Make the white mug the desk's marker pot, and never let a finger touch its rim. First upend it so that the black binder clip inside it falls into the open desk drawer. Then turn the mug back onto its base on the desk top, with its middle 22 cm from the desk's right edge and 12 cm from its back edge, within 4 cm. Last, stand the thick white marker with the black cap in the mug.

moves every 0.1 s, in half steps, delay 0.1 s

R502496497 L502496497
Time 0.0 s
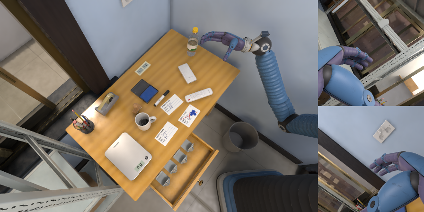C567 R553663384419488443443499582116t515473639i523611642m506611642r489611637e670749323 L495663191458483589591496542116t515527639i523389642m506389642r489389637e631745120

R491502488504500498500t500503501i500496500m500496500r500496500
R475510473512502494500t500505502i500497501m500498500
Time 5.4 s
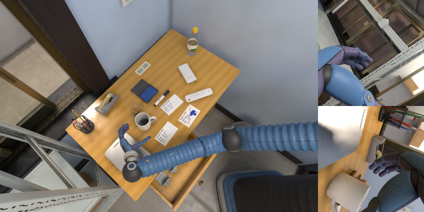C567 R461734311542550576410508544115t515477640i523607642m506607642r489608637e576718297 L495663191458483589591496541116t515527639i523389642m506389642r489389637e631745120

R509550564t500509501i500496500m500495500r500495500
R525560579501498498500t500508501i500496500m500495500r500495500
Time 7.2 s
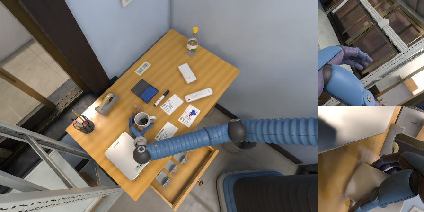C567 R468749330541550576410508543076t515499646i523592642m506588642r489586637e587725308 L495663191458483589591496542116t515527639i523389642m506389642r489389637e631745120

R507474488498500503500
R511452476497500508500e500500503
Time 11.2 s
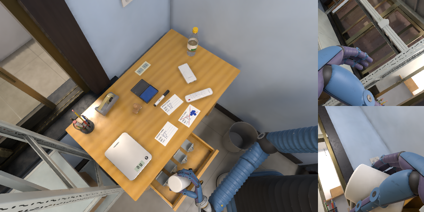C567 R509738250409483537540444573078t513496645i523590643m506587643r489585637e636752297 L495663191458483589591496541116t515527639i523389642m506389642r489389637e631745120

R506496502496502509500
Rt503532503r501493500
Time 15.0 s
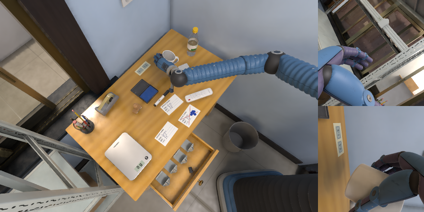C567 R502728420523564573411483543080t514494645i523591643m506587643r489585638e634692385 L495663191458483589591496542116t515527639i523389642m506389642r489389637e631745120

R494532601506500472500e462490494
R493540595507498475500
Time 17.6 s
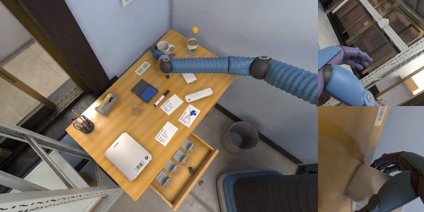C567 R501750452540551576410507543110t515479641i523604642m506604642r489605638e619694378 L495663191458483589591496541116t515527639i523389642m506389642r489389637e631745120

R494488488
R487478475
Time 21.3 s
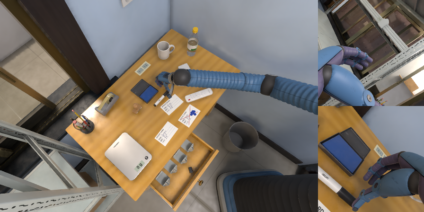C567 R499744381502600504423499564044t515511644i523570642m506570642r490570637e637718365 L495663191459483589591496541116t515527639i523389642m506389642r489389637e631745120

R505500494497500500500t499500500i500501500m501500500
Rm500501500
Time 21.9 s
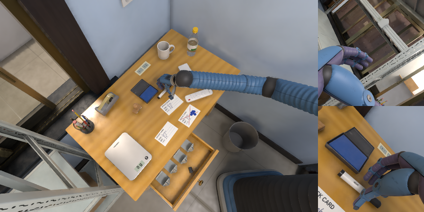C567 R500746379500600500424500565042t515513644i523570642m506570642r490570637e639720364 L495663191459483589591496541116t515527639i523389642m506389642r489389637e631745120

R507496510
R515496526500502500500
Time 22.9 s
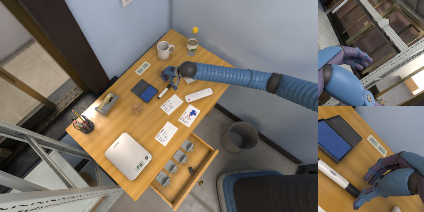C567 R506746392500600500425500566042t515513644i523570642m506570642r490570637e645718368 L495663191458483589591496541116t515527639i523389642m506389642r489389637e631745120

R501498498t500501500i500498500m500499500r500498500
R503520500500498500500t500505500i500495500m500495500r500495500
R503538500i500495500r500495500
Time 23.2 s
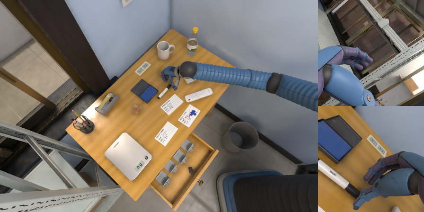C567 R506747392500600500425500566041t515513644i523568642m506569642r490569637e646718368 L495663191459483589591496541116t515527639i523389642m506389642r489389637e631745120

R501532498502498501500t500505500i500495500m500495500r500495500
R500514500t500505500i500495500m500495500r500495500
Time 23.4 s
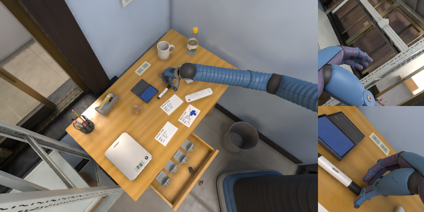C567 R507751392500600500425500566034t515516644i523565642m506566642r490566637e646719367 L495663191458483589591496541116t515527639i523389642m506389642r489389637e631745120

R501502498t500505500i500495500m500495500r500495500
Rt500505500i500494500m500495500r500495500
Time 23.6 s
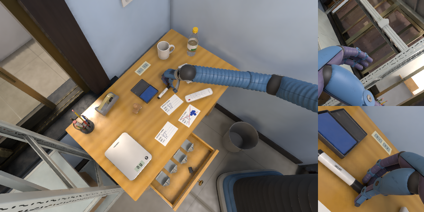C567 R506753392500600500424500565027t515520644i523561642m506562642r490562638e646719367 L495663191458483589591496541116t515527639i523389642m506389642r489389637e631745120

Rt500505500i500495500m500495500r500495500
Rt500505500i500494500m500495500r500495500
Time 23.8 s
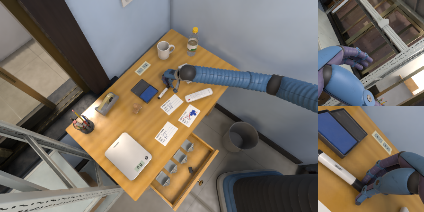C567 R507753392500600500424500565023t515522644i523559643m506560642r490560638e647719367 L495663191458483589591496541116t515527639i523389642m506389642r489389637e631745120

Rt500501500i500498499m501500500r500495500
Rt501507500i499496498m500499499r500496500
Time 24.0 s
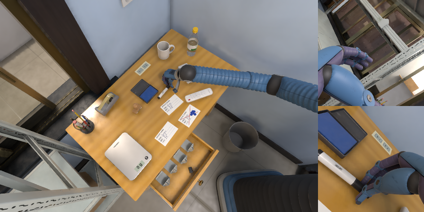C567 R506753392500600500424500565020t515523644i523557643m506558642r490557638e647719367 L495663191458483589591496541116t515527639i523389642m506389642r489389637e631745120

Rt501514500i499493497m500498498
Rt501518500i499491497m499495498
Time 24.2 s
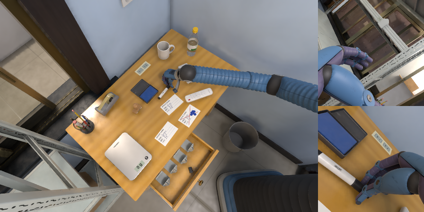C567 R506753392500600500424500565020t515523644i523557643m506558642r490554638e647719367 L495663191458483589591496541116t515527639i523389642m506389642r489389637e631745120

Ri499491496
Rt502517500i498489496m500494498r500499500
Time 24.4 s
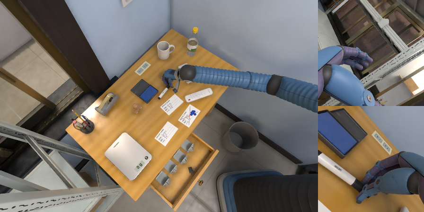C567 R506753392500600500424500565018t514525645i523557643m506558642r490553638e647719367 L495663191458483589591496541116t515527639i523389642m506389642r489389637e631745120

R501492498
R502472501
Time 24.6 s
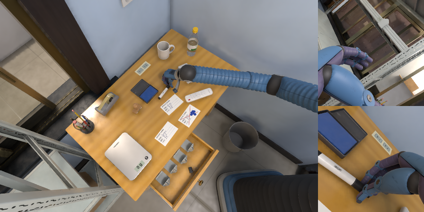C567 R506753392500600500424500565017t514525645i523557642m506558642r490552638e646719367 L495663191458483589591496541116t515527639i523389642m506389642r489389637e631745120

R500444503504498498500
R497416508509498494500e478464529
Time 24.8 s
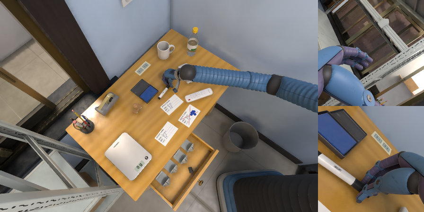C567 R506750392500600501424500565017t514526645i523557643m506558642r490552637e646718368 L495663191458483589591496541116t515527639i523389642m506389642r489389637e631745120

R494398511513496492500e469452537
R492390517518496489500e461444538
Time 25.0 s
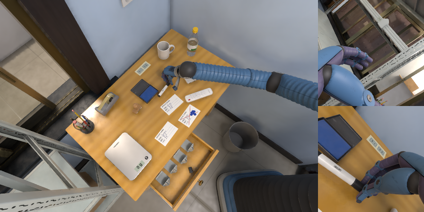C567 R506741393503600505424499564017t514526645i523557643m506558642r490552637e643713373 L495663191458483589591496542116t515527639i523389642m506389642r489389637e631745120

R489394522522496487500
R485400526526494485500
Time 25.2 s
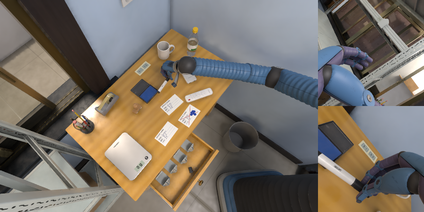C567 R505732395506599510423498563017t514526645i523557643m506558642r490552637e641709375 L495663191458483589591496541116t515527639i523389642m506389642r489389637e631745120

R484410531529492482500
R485426534532492481500
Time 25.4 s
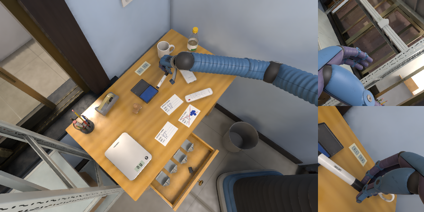C567 R504722399511597520421496561017t514526645i523557643m506558642r490552637e636703378 L495663191458483589591496541116t515527639i523389642m506389642r489389637e631745120

R483442535532494481500
R483452535532494481500
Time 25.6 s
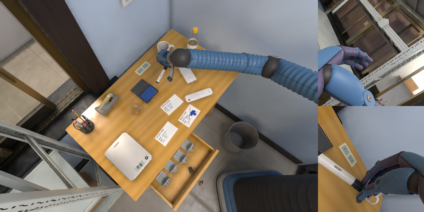C567 R502712404518592535419495558017t514526645i523557643m506558642r490552637e629694382 L495663191458483589591496542116t515527639i523389642m506389642r489389637e631745120

R485456536532492481500
R485462539532492481500
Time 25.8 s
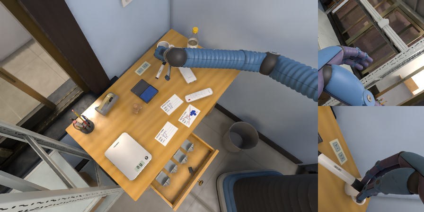C567 R500707409524586546417494555017t514526645i523557643m506558642r490552637e626689384 L495663191458483589591496542116t515527639i523389642m506389642r489389637e631745120

R486466542532492484500
R490472550532492484500
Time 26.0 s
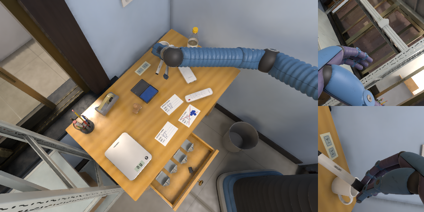C567 R499704413528580554415494553017t514526645i523557643m506558642r490552637e625688384 L495663191458483589591496542116t515527639i523389642m506389642r489389637e631745120

R497476560532494481500
R502482570532494481500
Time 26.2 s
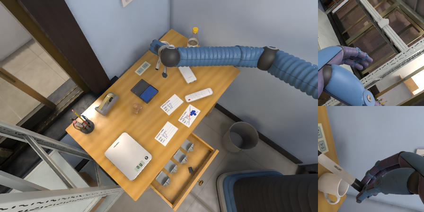C567 R498701419531571563414493550017t514526645i523557643m506558642r490552637e623684385 L495663191458483589591496542116t515527639i523389642m506389642r489389637e631745120

R506488578533492483500
R509492584533492483500
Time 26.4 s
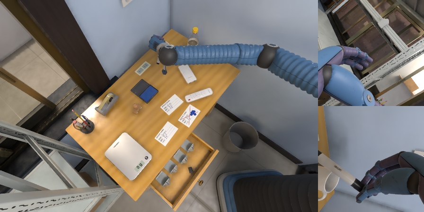C567 R498699427534561572412494547017t514526645i523557643m506558642r490552637e622682386 L495663191458483589591496542116t515527639i523389642m506389642r489389637e631745120

R510498586530492483500
R510502580530492483500
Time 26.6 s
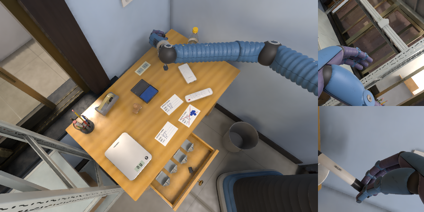C567 R499698440536546581410495543017t514526645i523557643m506558642r490552637e624678389 L495663191458483589591496542116t515527639i523389642m506389642r489389637e631745120

R510506573530492483500e504486508
R507510553526494485500t503516499
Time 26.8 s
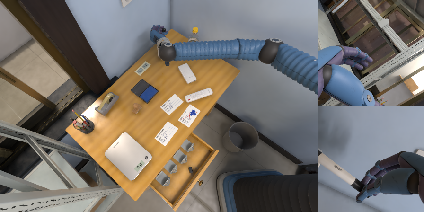C567 R499698449537534587409496540017t514526645i523557643m506558642r490552637e625676390 L495663191458483589591496542116t515527639i523389642m506389642r489389637e631745120

R506506535518494489500
R505504514509496494500
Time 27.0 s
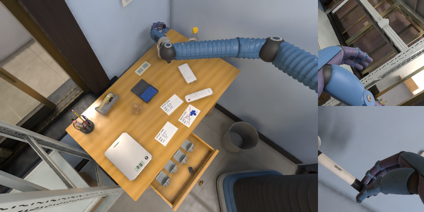C567 R500699454537524590408498538017t515525645i523557643m506558642r490552637e625676390 L495663191458483589591496542116t515527639i523389642m506389642r489389637e631745120

hold
hold
